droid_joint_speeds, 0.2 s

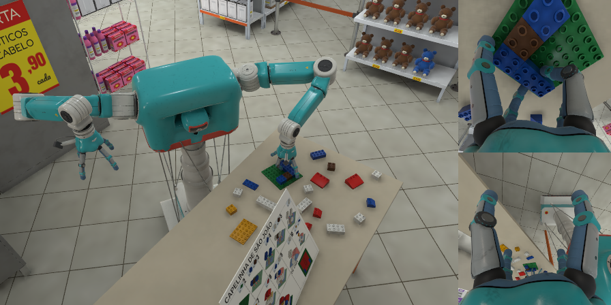R joints 127 102 -92 117 122 -105 -93, 327 -394 326, 0 0 -100, -70 71 0, 126, tips 0 -73 123, 72 0 123, 0 72 123, -72 0 123. L joints 82 83 -96 131 -99 65 -10, 345 322 22, 1 0 -100, 24 -97 0, 30, tips 0 21 122, 76 0 122, 0 -23 122, -85 0 118. Torso joints 344. Base. Camera 1241 -261 1137, -67 24 -70, 37 93 -3

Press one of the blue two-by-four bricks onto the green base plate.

[0.00, 0.00, 0.00, 0.00, 0.00, 0.00, 0.00, 0.00, 0.000, 0.000, 0.000, 0.000, 0.000, 0.000, 0.000, 0.000, 0.000, 0.000, 0.000, 0.000, 0.12, 0.11, 0.09, 0.06, 0.20, 0.12, -0.04, 0.76, 0.000, 0.013, 0.001, 0.000, 0.000, 0.000, 0.000, -0.009, 0.001, 0.000, 0.000, 0.000, 0.001, 0.000, 0.000, 0.00]
